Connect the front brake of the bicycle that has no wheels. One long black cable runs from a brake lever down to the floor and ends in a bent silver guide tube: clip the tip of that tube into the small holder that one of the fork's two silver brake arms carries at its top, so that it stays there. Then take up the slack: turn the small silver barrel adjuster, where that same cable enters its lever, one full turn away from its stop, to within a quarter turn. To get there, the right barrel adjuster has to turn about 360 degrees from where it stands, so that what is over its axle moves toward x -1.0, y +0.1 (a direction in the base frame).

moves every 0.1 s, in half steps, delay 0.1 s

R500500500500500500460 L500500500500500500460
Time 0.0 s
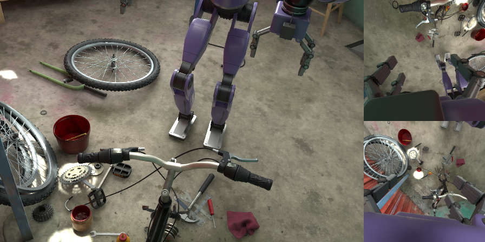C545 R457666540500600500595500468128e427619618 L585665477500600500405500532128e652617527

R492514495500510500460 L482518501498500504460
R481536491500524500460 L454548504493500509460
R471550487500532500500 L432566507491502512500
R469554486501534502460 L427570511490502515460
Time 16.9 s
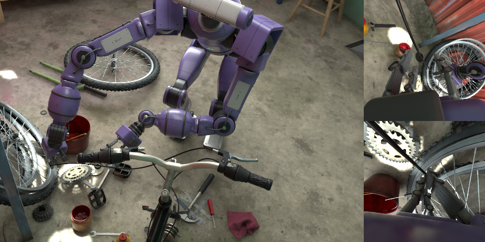C545 R386876545475596514417486447000e427751582 L455839523435545439443418501058e579804553

L569436531524496493500e553506492
L578434514526496494500e554502485
L584438497525498495500e558496473
L586444484522500494500e561490466
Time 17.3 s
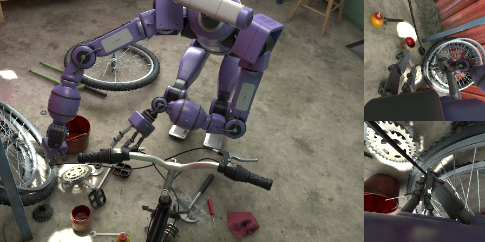C545 R386876545475596514417486447000e427751582 L470826530438557446440421487064e591805551

L589450473519502493500e565484461
L589454466518502494500e569478459
L589456461518502494500e571472458
L588456457516502495500e572466457
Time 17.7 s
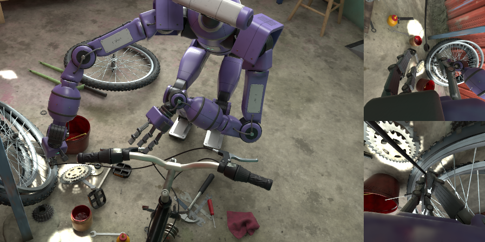C545 R386876545475596514417486447000e427751582 L489815525439567457436427476064e606802542

L586456454514502496500e574460456
L584454453514502496500e574454456
L582450454514504496500e575446458
L581446452511504496500e574444463
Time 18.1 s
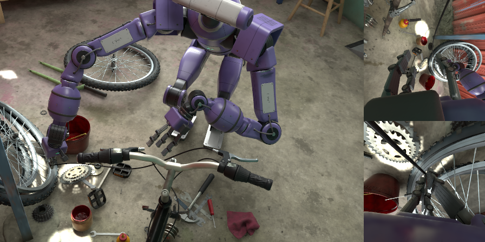C545 R386876545475596514417486447000e427751582 L508805516441573466434432469064e622794533

L578444451510502497500e571438467
L576440452508500498500e570434470
L575436453506500499500
L572434457506500499500
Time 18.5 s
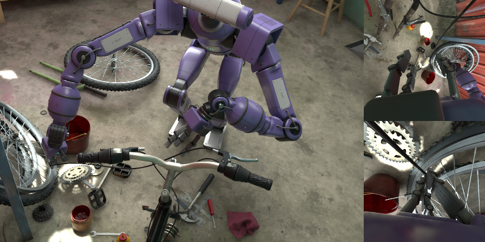C545 R386876545475596514417486447000e427751582 L526793506442577473431436466064e638780526

L571432458506498499500
L571430458504496500500
L569428459503494501500
L568426462503494501500
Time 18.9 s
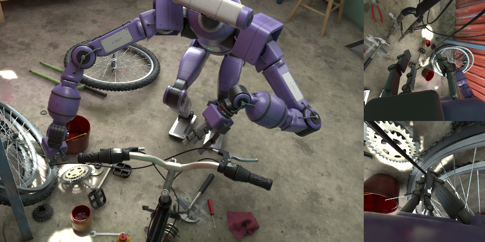C545 R386876545475596514417486447000e427751582 L542778498442578476431438462064e652766525

L567422465501492502500
L567422467500492504500
L565422468500490504500
L565420468500486504500
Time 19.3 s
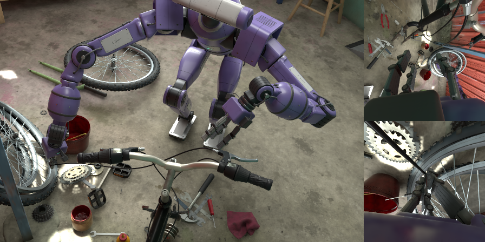C545 R386876545475596514417486447000e427751582 L555763492442578475434437459064e663755527

L565420468500484507500e517484513
L565420468499482510500
L564422462498478513500
L563424453496474514500
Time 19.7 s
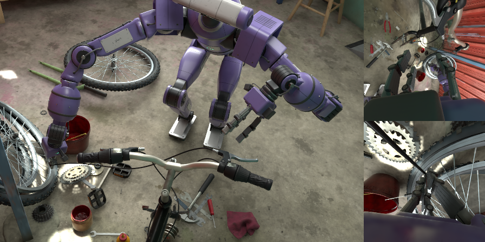C545 R386876545475596514417486447000e427751582 L571744485441574468443434452064e668751531

L559434442495470512500
L553446432492468510500
L549462422488466507500
L547480414486466504500
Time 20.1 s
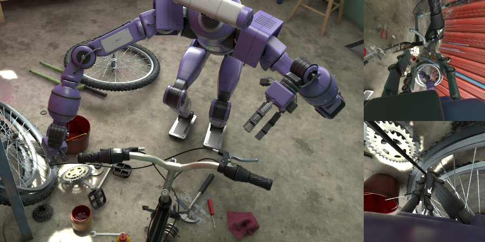C545 R386876545475596514417486447000e427751582 L583729473443567453460427444064e669748532

L544494409481468500500
L544506406478472494500
L530518417482478492500e494512497
L501530434e486512488
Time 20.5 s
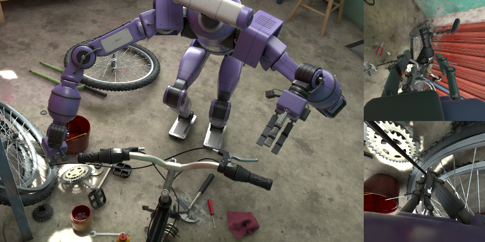C545 R386876545475596514417486447000e427750582 L592727457454561436472421446064e670748532

L484530458e489508490
L491516480498498501500e496506498
hold
hold
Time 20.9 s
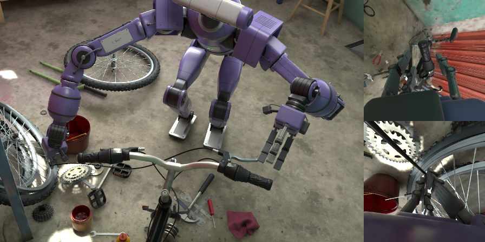C545 R386876545475596514417486447000e427750582 L593732444460558429473419448064e668749530

hold
L495506491
L489514481500500500496
L480526466
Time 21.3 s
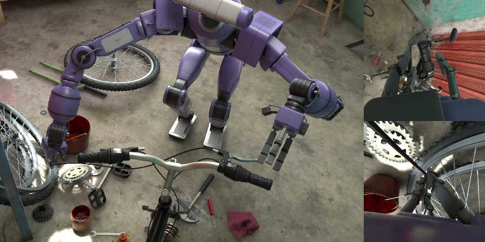C545 R386876545475596514417486447000e427751582 L592733443460558429474418449064e668749530

L472534454500500500490
L473536451
L474534455500500500484
L479528464
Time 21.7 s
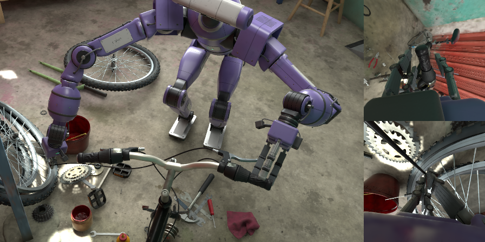C545 R386876545475596514417486447000e427750582 L587740433461558429473419448052e664750526

L484524472
L489516481
L493510488
hold
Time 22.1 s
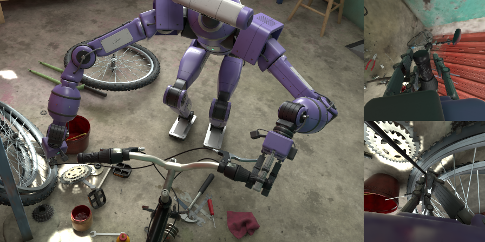C545 R386876545475596514417486447000e427750582 L583745428460558429473419448048e660751522

L500500500500500500497
L500500500500500500460
L500500500500500500460
L500500500500500500460
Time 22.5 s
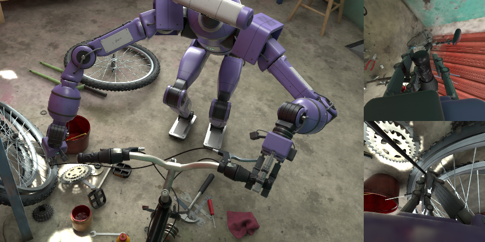C545 R386876545475596514417486447000e427751582 L583745427461558429473419448040e660752522

L500498500498500501466
hold
hold
hold
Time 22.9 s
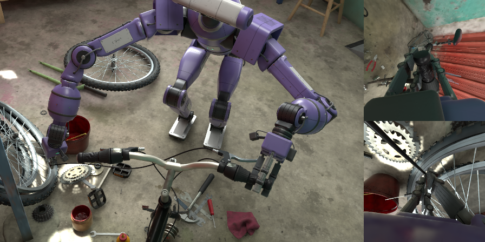C545 R386876545475596514417486447000e427751582 L583746427461559429472419449029e660752522

hold
hold
L500492504
hold
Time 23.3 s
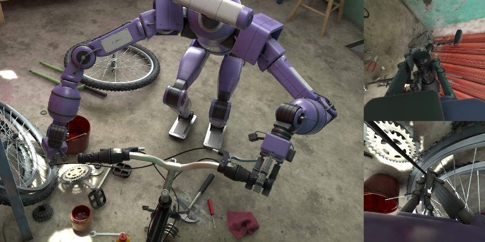C545 R386876545475596514417486447000e427751582 L583746427462559428472419448025e659751522

hold
Re500494493
hold
Re502490485
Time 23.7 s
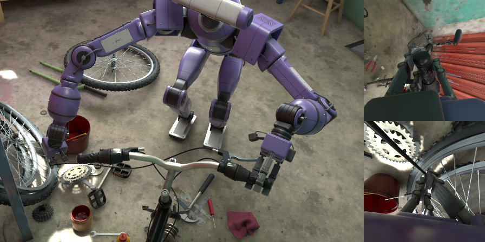C545 R386876545475596514417486447000e427750581 L583746427462558428472419449024e659752522

R498502501493496500500 L502494503
R493506500481490500500 L500498500500500500500
R490508503471484498500 L500500500
R494506501467482496500
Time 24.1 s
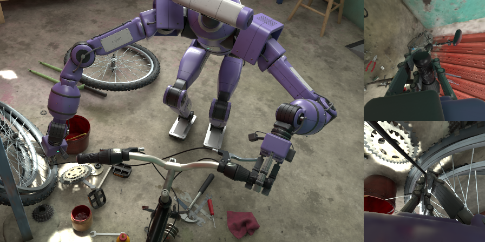C545 R385877545474597504419481444000e426748582 L583746427462558428473419449024e659752522

R501500502467484496500 L500500500500500500500
R505494501466484494500 L500500500
R513488502465484493500e486476539
R518480503465484493500e488474530 L500500500
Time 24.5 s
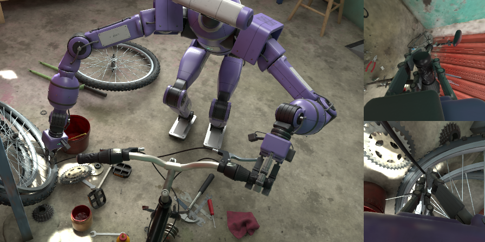C545 R385877545478596481425471441000e422745592 L583746427463558428473419449024e659752522

R525476504465486493500e489476528
R532472507467486492500e488482535
R531466505467488492500
R535462505466488490500
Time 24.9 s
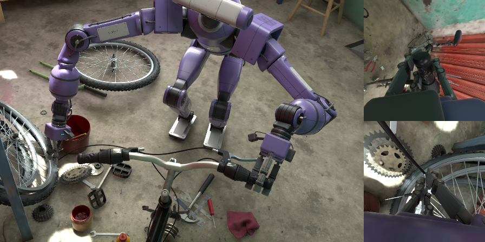C545 R390871546487587452430458442000e419740598 L583746427463558428473419448024e659752522

R538462501465488488500e496488521
R537460499465490488500e498492508
R536460497465492488500e499500503
R534462494465494488500e501508502
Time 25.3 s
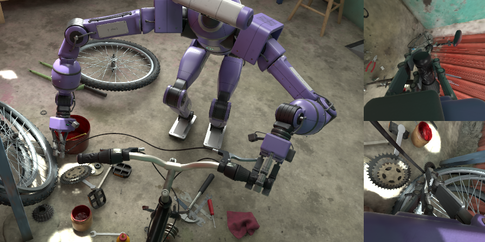C545 R398863547498572431430450449000e418737603 L583746427463558428473419448023e659752522

R535468489465496488500e504518495
R536474483465500488500e507528489
R537478476464504486500e511536487
R538482470468508484500e512540481
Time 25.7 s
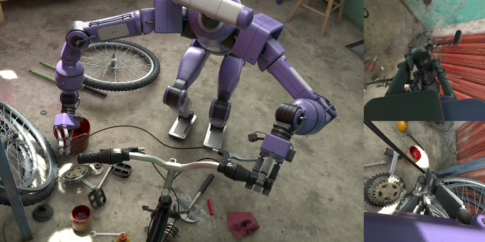C545 R406856544505552415426444462000e419740603 L583746427463558428473419448023e659752522

R541484464471512482500e513536478
R545482462474516480500e511526479
R548478460480518477500e507514484
R549476457486520473500e501500495
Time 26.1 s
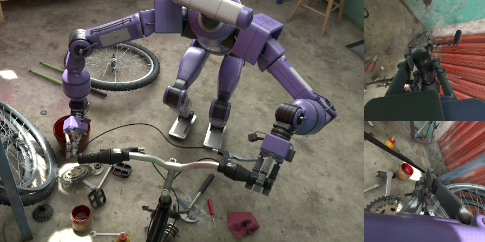C545 R415852537501533406416449481000e421747599 L583746427463558428473419448023e659752522

R548474455490520471500e499496498
R546474456493518469500
R547474454498518469500
R549476453501518469500
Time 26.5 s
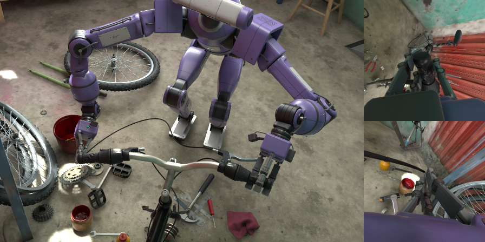C545 R426847527493528404405469498000e421747597 L583746427463558428473419448023e659752522

R550480452504516467500
R551482449506514466500
R552482446507512465500
R552482446510510466500e501480474
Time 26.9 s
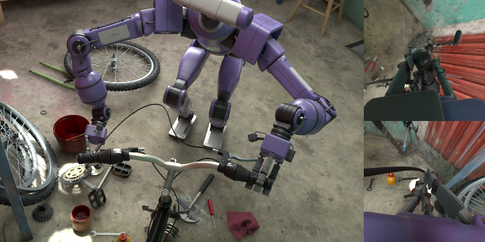C545 R437842516489533406401492509000e421744595 L583746427463558428473419448023e659752522

R553482448512510465500
R556480446510508466500
R557480443510508466500
R559476439508508467500
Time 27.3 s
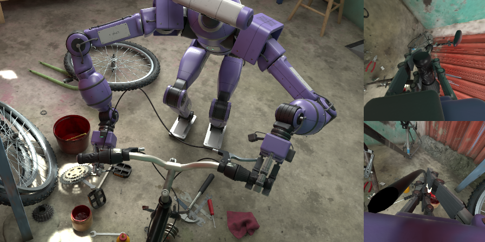C545 R449838504493542410403517516000e421740590 L583746427463558428473419448023e659752522

R564472439506510466500e510492462
R566470438503512466500
R570466438501514467500
R569466440501516469500
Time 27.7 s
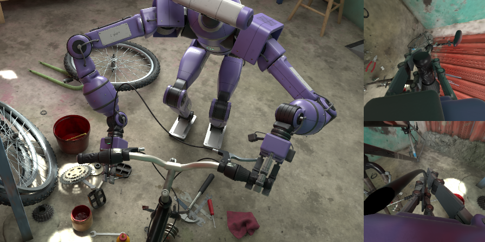C545 R463832490497547412412541524000e423739582 L583746427463558428473419448023e659752522

R556472453498516478500
R529486478500508488500
R507496496501502497500
hold
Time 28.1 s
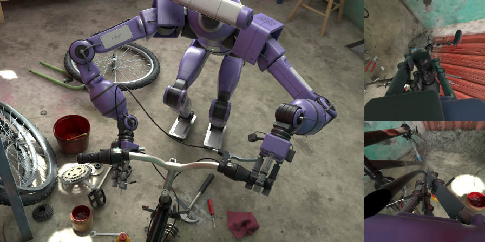C545 R473828482497547412422554531000e427742576 L583746427463558428473419448023e659752522

hold
hold
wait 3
R500500496504504502500
R501502490506506503500
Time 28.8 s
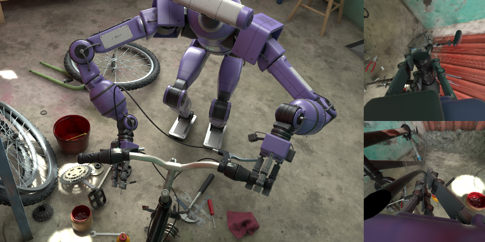C545 R473828482497546411421554531000e427742576 L583746427463558428473419448023e659752522

R504502479509510504500e516498465
R508506470511512503500e520494456
R509508464514516504500
R509508460516518504500 L500500500500502500500
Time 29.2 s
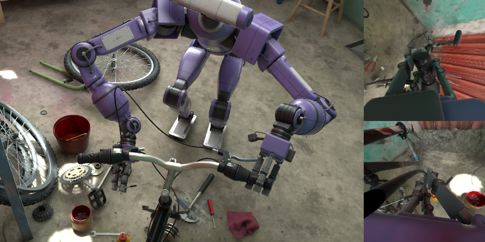C545 R473829478491551414423551538000e429741570 L583746427463558428473419448023e659752522

R511506459516518504500
R511506459516518504500
R509506464516518504500
R509506469514516504500
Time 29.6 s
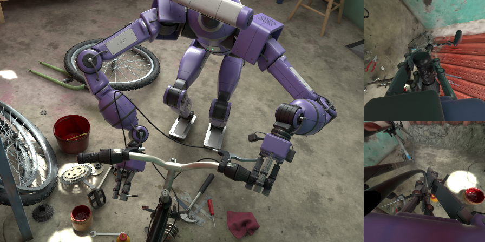C545 R475831469479559422427544553000e437742559 L583746426463559428473419448023e659752522

R506504478509510504500
R504502486506506503500 L498498501
hold
hold
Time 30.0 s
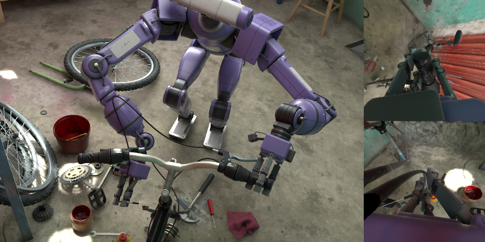C545 R477832464472564429431539562000e442742552 L583746426463559428473419448023e659752522

hold
hold
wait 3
R509498499498502501500
R519496500493500500500
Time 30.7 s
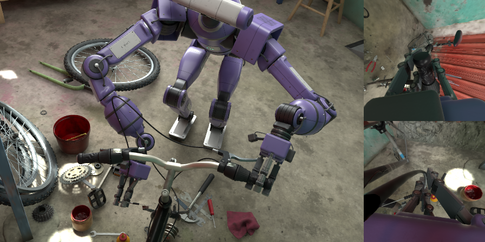C545 R477832464472564429431539562000e442742552 L583746426463559428473419448023e659752522

R526494501488500500500
R529494502488500500500
R532494502488500500500e512514493
R527496503489500502500
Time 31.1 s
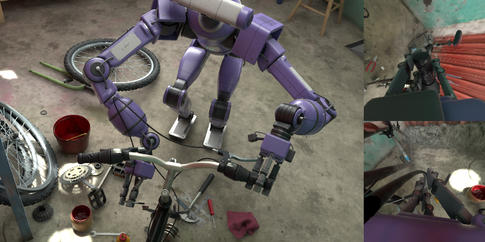C545 R483831464473558423432545558000e444745552 L583746426463559428473419448023e659752522

R521500499
R512502500
R509506499
R508512498
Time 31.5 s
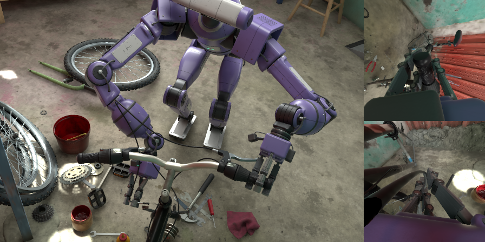C545 R487831464473555421431547556000e446748551 L583746426463559428473419448023e659752522

R509514495
R507512496
R507512496
R507512496
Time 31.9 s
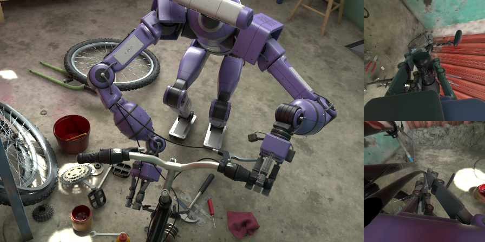C545 R488834463473555421431547556000e448750550 L583746426463559428473419448023e659752522

R505508497
R502502499
hold
hold
R503504498
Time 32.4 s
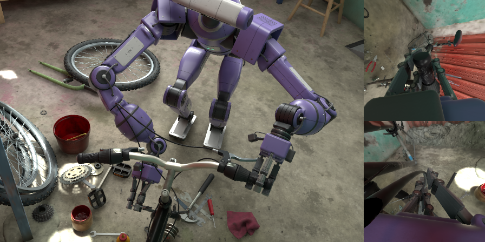C545 R489836463474555421431547555000e449752550 L583746426463559428473419448023e659752522

R505508497
R505510497
hold
hold
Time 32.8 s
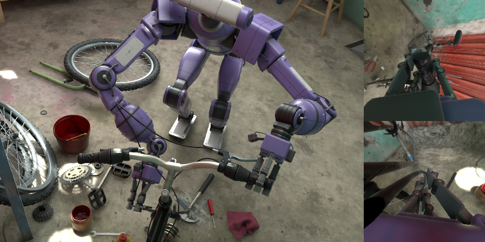C545 R490836462474555421431547555000e449752550 L583746426463559428473419448023e659752522

R500502504
R496496509
R498500508502500503500
R503504505501498506500
